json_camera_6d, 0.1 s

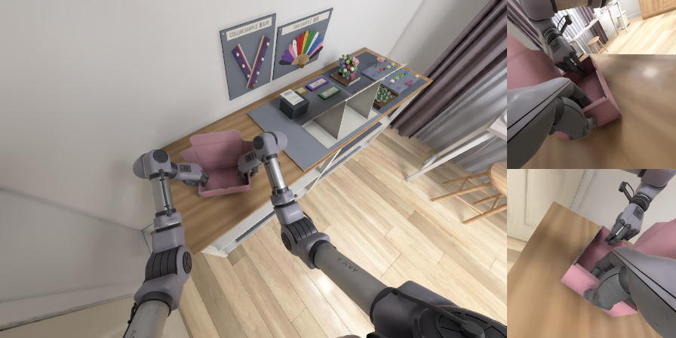R -23 35 755, 0 52 86, -98 18 -11, 3, tips 14 37 124, 21 56 123, 5 55 123, -12 43 56, -28 40 51. L -232 68 732, 7 48 87, -96 28 -7, 3, tips 13 -43 122, 22 -60 124, 5 -62 125, -12 -42 52, -28 -41 50. Base. Camera 1490, 0 -49 -87
{"right": {"position": [-0.023, 0.035, 0.755], "rotation": [0.211, 0.836, -0.507, -0.977, 0.182, -0.107], "gripper": 0.003, "thumb": [0.014, 0.037, 0.124], "index": [0.021, 0.056, 0.123], "middle": [0.005, 0.055, 0.123], "ring": [-0.012, 0.043, 0.056], "little": [-0.028, 0.040, 0.051]}, "left": {"position": [-0.232, 0.068, 0.732], "rotation": [0.282, 0.829, -0.482, -0.957, 0.282, -0.075], "gripper": 0.003, "thumb": [0.013, -0.043, 0.122], "index": [0.022, -0.060, 0.124], "middle": [0.005, -0.062, 0.125], "ring": [-0.012, -0.042, 0.052], "little": [-0.028, -0.041, 0.050]}, "base": [0.000, 0.000, 0.000]}

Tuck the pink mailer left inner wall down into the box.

{"right": {"position": [-0.024, 0.038, 0.757], "rotation": [0.215, 0.834, -0.507, -0.977, 0.182, -0.115], "gripper": 0.000, "thumb": [0.018, 0.069, 0.108], "index": [0.020, 0.043, 0.117], "middle": [0.005, 0.039, 0.112], "ring": [-0.012, 0.042, 0.057], "little": [-0.028, 0.040, 0.051]}, "left": {"position": [-0.228, 0.072, 0.738], "rotation": [0.272, 0.863, -0.426, -0.949, 0.313, 0.027], "gripper": 0.000, "thumb": [0.018, -0.065, 0.111], "index": [0.021, -0.049, 0.120], "middle": [0.005, -0.046, 0.119], "ring": [-0.012, -0.043, 0.055], "little": [-0.028, -0.041, 0.050]}, "base": [0.000, 0.000, 0.000]}
